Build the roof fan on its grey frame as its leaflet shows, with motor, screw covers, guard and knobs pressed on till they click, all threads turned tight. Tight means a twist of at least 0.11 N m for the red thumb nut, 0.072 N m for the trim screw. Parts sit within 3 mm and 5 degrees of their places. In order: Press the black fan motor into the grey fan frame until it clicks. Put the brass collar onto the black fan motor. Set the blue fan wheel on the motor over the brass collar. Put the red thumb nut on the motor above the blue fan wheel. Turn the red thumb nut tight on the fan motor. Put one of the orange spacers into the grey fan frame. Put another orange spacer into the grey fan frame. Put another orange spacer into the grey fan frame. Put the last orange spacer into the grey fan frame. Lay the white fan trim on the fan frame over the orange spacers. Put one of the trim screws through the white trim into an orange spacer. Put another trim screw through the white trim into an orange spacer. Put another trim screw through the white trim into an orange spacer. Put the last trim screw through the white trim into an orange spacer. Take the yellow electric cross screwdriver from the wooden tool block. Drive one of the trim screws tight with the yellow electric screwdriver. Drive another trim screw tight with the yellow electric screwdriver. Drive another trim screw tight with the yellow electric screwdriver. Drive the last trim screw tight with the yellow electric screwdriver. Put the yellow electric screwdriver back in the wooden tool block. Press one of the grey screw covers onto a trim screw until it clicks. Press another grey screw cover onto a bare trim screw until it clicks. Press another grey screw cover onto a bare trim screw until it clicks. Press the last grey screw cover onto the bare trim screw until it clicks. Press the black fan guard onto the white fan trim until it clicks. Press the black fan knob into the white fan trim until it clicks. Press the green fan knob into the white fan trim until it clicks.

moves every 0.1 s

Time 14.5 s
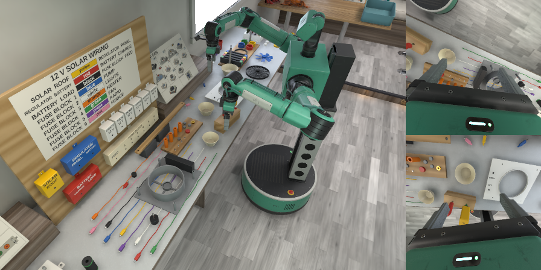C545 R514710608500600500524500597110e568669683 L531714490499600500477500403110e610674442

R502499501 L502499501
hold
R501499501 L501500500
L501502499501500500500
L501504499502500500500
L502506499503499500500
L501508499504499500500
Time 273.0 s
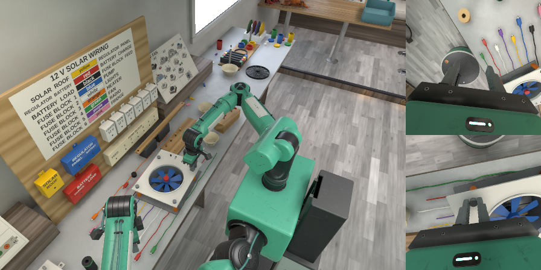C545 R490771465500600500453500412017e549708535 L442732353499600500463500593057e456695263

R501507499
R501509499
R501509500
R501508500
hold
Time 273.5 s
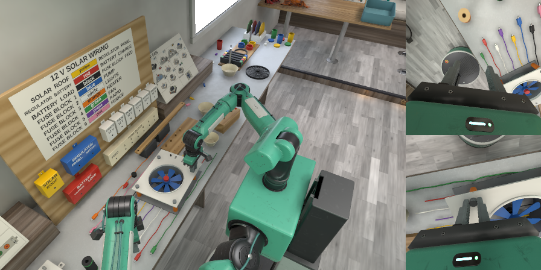C545 R490773465500600501453500412017e549709535 L442732353499600500463500593057e456695263

hold
hold
R501500500
R501494500499501500510e501494500
R501493500499501500508
R502494500500500501500
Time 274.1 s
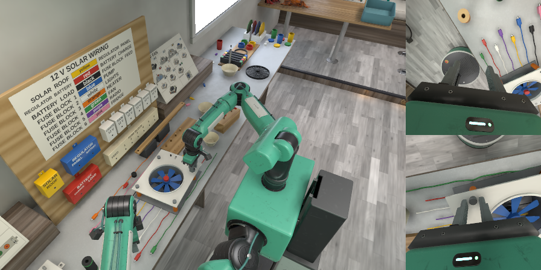C545 R490771465500600499452500412025e549708535 L442732353500600500463500593057e456695263

hold
R501500500500500500500
R500505500
R501509500
R502507500
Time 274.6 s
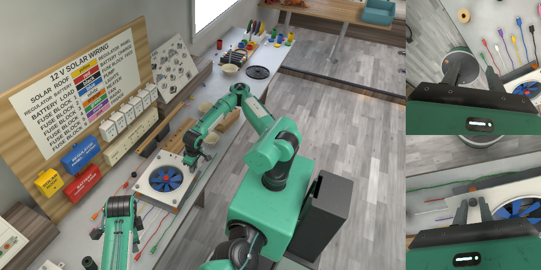C545 R490774464500600500453500412025e549709535 L442732353500600500463500593057e456695263

hold
hold
R501499500500500500475
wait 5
R500498500
hold
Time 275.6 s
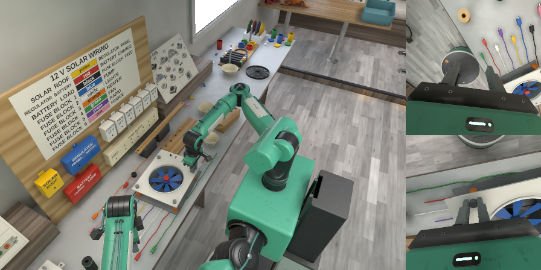C545 R490774464500600500453500412017e549709535 L442732353499600500463500593057e456695263

hold
R500497500500500501512 L496499503501487498500
R500495500 L491499506502473496497
R501483500 L486499510504461495500
R499471499 L484499511505455495500
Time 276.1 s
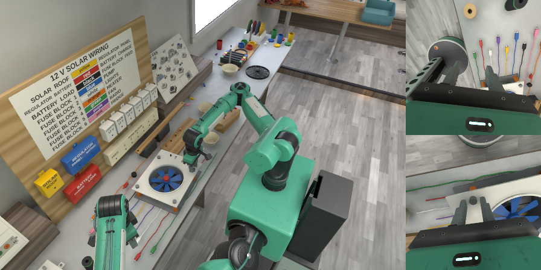C545 R490769465500600500453500412029e549708535 L438732357505600505428500570054e455695265

R486468492500501500500 L482499512507452496500e500499500
R470473485500502500506 L481499513508451497496
R456482478500502500500 L479499513508450498500
R448489474500503500503e450492470 L478499512508450499500
R445492472500503500500e449494466 L478499512509450501500
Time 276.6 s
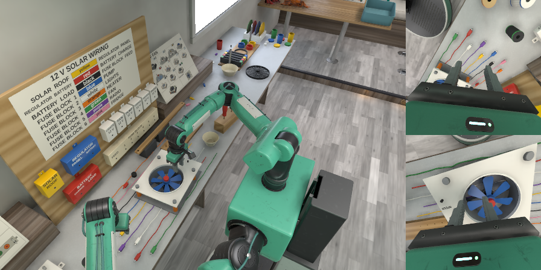C545 R469759455500600500449500414038e533701526 L426732363497598521401500488050e455696264

R445491472500503500503e452496464 L479498511509451503497
R447491473500503501500e456496462 L479497511508451505500
R450492475500503501500 L478498511507450505500
R460494480 L477498510506450506500e490487515
R472495486500501501500 L477498509505451507496
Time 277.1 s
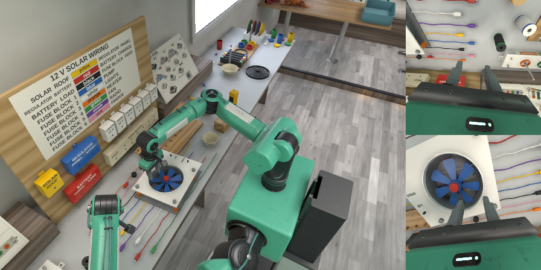C545 R444755442501600500446500416041e512699508 L414731368469593519448500415042e453693267

R486497494 L479497507503452508500
L482498506502455508500
L486497505501464507500
L490498503500474506500e488488524
L495499500500485503500e494491514
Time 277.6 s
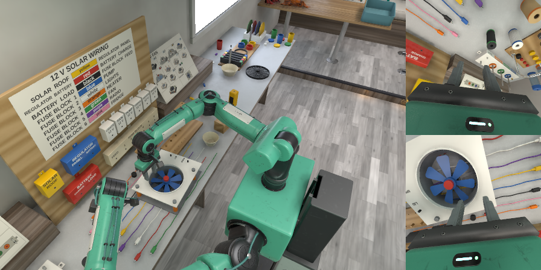C545 R442755442500600500445500416041e509699505 L405731371453588496510500400043e445686280

L499498500e497497507
Le499500502
hold
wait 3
L502499500
hold
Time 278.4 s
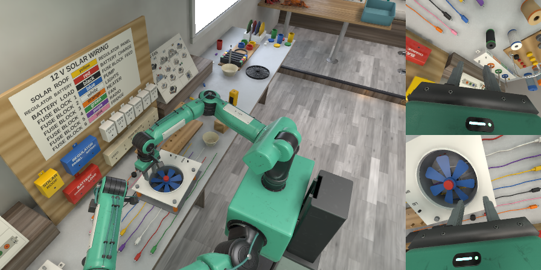C545 R442755441500600500445500416041e509699505 L405731371453588495512501401043e445685282

hold
hold
B501497499
B503489494
L502498502 B506478488
B508466482
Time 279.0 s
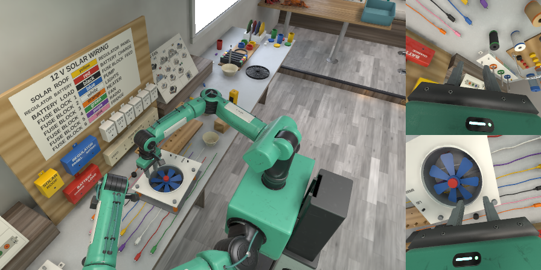C545 R444755447500600500444500417041e513699511 L406731377454588496510501401043e444684289

B511456477
B513447473
B514440469
R501499499 B515436467
B516434465
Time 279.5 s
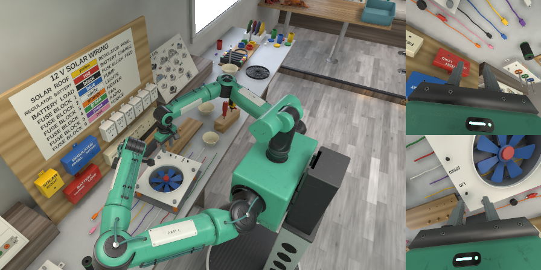C545 R459755488500600500436500423041e534699544 L415731422453588500500501400043e444684329

B516434465
B515437467
B514442470
B512449473
B510458477
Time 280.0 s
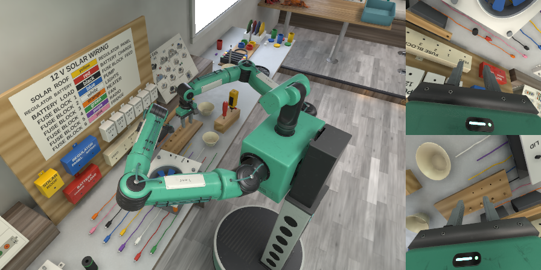C545 R482755532500600500427500431041e562699578 L430731471453588506489500401043e448685375

B508469483
B505481490
B502491495
B504493495
B509486492
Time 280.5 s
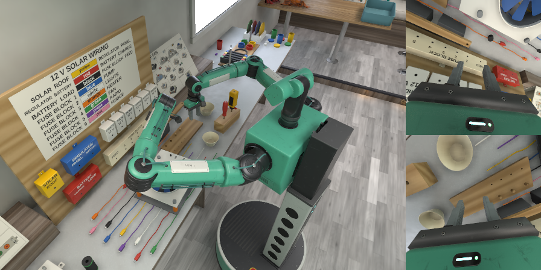C545 R490755544500600500425500434041e572699588 L436731486454588508485501401043e450685390

B515474486
B520463480
L505498506 B525455475
B528449471
B531444468
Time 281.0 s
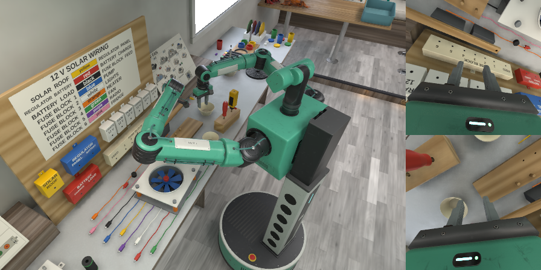C545 R504755575500600500420500440041e589699612 L445731521454588511477500403043e452684424

B532441467
B532441466
B531442467
B530446469
B527451472
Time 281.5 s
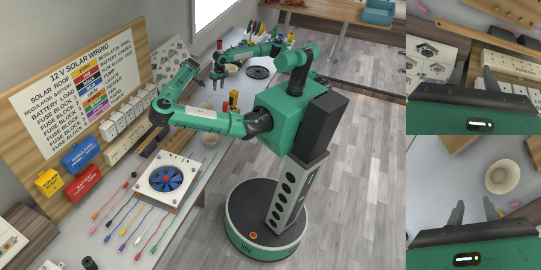C545 R529755618500600500413500450041e618699644 L465731571456588516466500406043e460685473

B523459476
B518468482
B512478487
B506489493
B504494496
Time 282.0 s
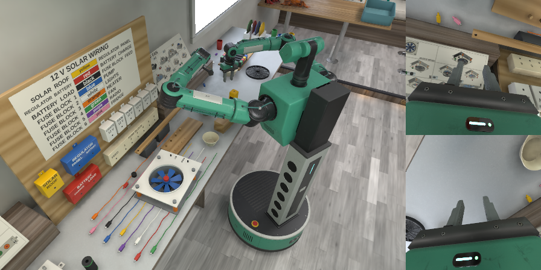C545 R544755639500600499411499455041e634699659 L477731596457588519460500408043e466685498

B509491494
B518483488
B526474482
B533466477
B538460472
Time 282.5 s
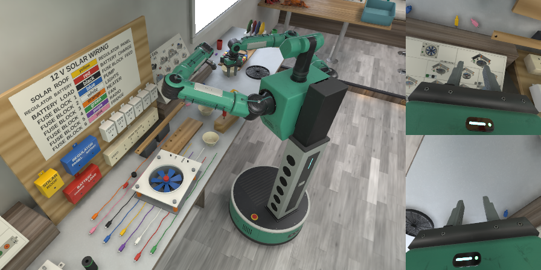C545 R553755656500600500408500460041e645700673 L484731617458588521456501410043e469684521

B543455469
B545452467
B547451466
B546452466
B544454468
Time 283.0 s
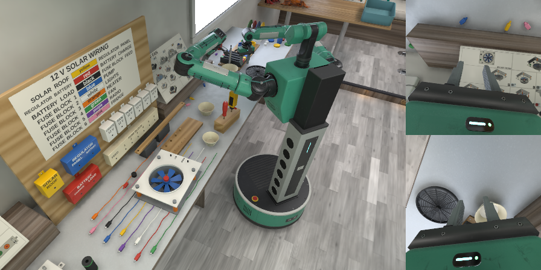C545 R577755692500600500405500470041e673699702 L504731661461588526446501416043e480684572

B540457471
B536463474
B529470479
B521478484
B513486490
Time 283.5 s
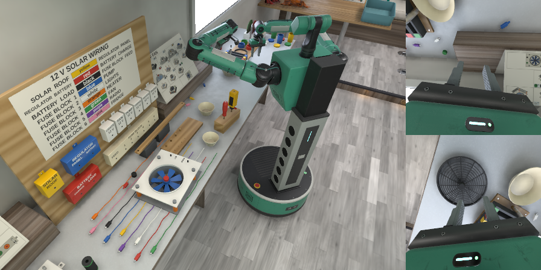C545 R602755724500600500402499479041e695699720 L527731699463588529438500421043e492685607

hold
hold
hold
hold
hold
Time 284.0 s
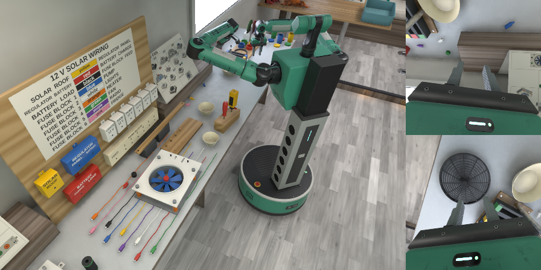C545 R604755725500600500402500480041e697699722 L528731701464588530438501422043e493685610

hold
hold
hold
R501499499 L495507515500499500500
L488517533500497500500
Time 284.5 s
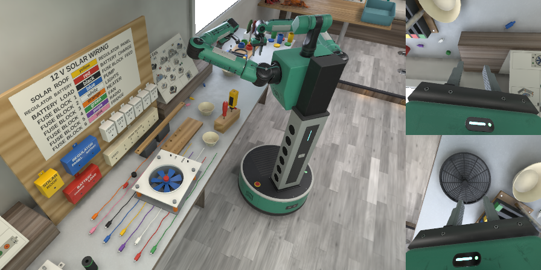C545 R604755725500600500402500480041e697699722 L527732703464588530438501421043e493685612

L483526547500496500500
L480529553500496501500e512507540
L479530556500496501500e516507544
L478529557501496501500e518510545
L478529558501496500500e521514547
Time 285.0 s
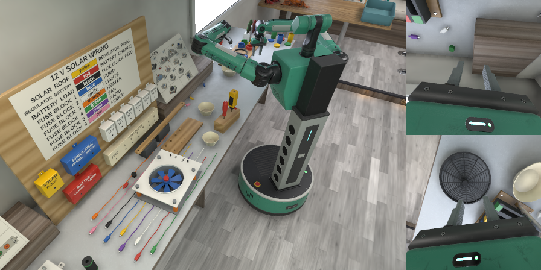C545 R604755725500600500402500480041e697699722 L516747731461589526444500417043e500689632

L478530558501496500500e524518548
L478531557501496501500e528523550
L479531556501496501500e533526551
L481535552501496501500e537530549
L484539544501497501500e538534545
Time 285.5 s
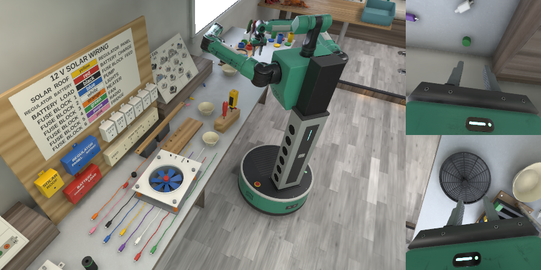C545 R604755725500600500402500480041e697699722 L506762758460589523451500413043e515700656

L491538526e527531530
L497532510e514524514
L500518501e506515506
Le504508504
L502499499
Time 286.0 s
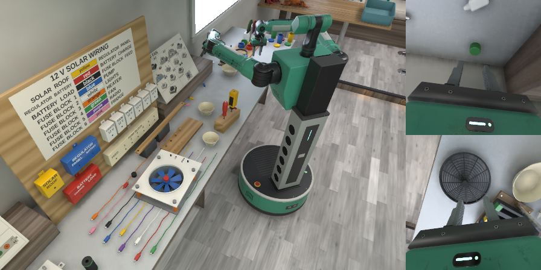C545 R604755725500600500402500480041e697699722 L502777767459588522452500412043e521709664

hold
L501501499
L499513500
L497526500
L498530500
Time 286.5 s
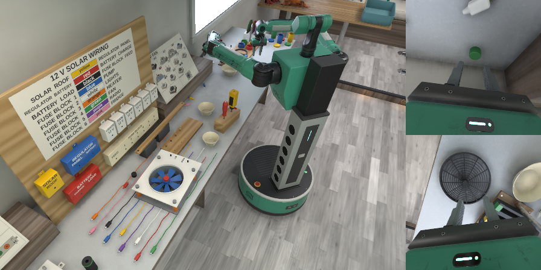C545 R604755725500600500402500480041e697699722 L501783768459588522452500412043e522713664

L500524500
L502513499e508508507
hold
hold
L501499498500500500474
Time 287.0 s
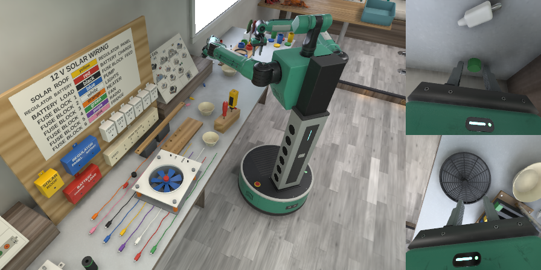C545 R604755725500600500402500480041e697699722 L501790768459588522452500412043e524716665

L500499499
hold
hold
hold
L501498499500500500490
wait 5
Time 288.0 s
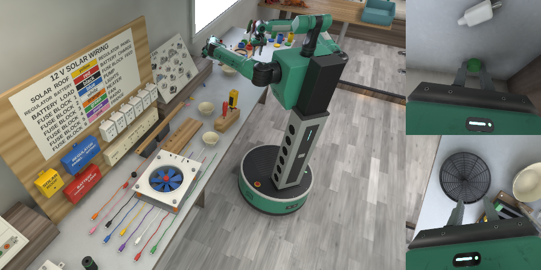C545 R604755725500600500402500480041e697699722 L501790768459588522452500412027e524716666

L501482498
L502464498
L505447496501502500500
R503501498 L511443490500505500500e488470488
R510510497 L523449479500512500500e478468476
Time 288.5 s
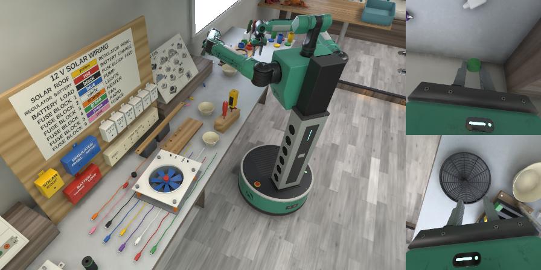C545 R604755725500600500402500480041e697699722 L503772766459588524449500414027e519706661

R518522495 L537461468500519500500e472471467
R519534495 L546473460499524500500e470479461
R516541496 L550481456499526499500e473486462
R510537498 L551485456499527499500e477489464
R504528499 L551486456499528499500
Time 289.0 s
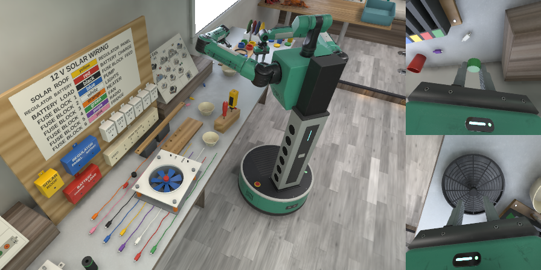C545 R612772723500600500402500480041e704708723 L525757747472588539419500441027e504694641

R501514499 L552485456499528500500
L552485455499527500500
R501499499 L551485455499526499500e490495477
L549486458499525499500e492494480
L540489466499521499500e495496486
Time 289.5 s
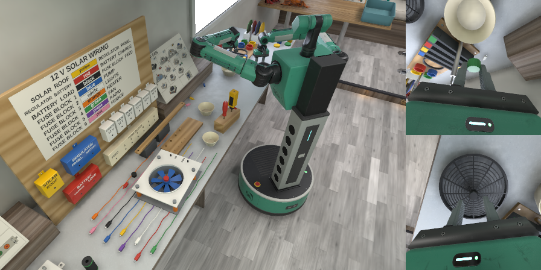C545 R612776723500600500402500480041e704710723 L550750724493588547401500485027e496691626

L529492475499515500500
L516496487499508500500
L507498495
hold
hold
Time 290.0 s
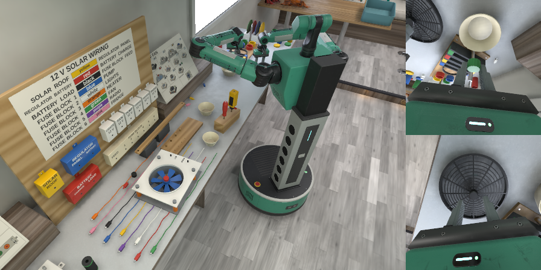C545 R612776723500600500402500480041e704710723 L558748718499588547400500499027e495690624

hold
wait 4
R501514500
R501528500
R501532500
R501525500
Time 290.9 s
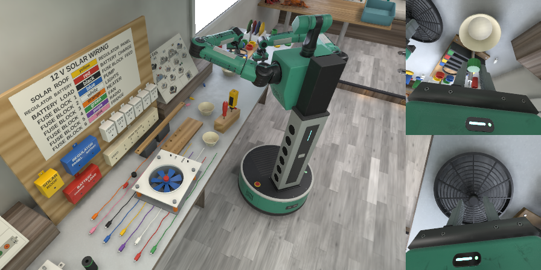C545 R612783723500600500402500480041e703715723 L558748718499588547400500499027e495690624

R501514499
R502505499
hold
R501499500500500500475
hold
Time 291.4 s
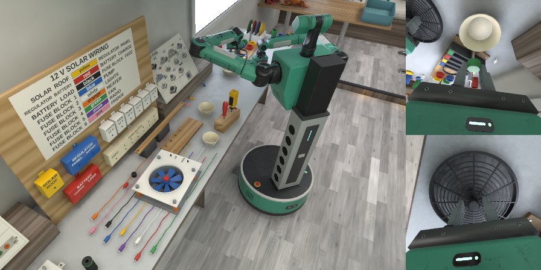C545 R612789724500600500402500480028e703718723 L558748718499588547400500499027e495690624

hold
hold
R501499499500500500490
R501499499500500500490
R501499499500500500490
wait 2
R501484499e500489501
R500469499500499500500 Le500501501
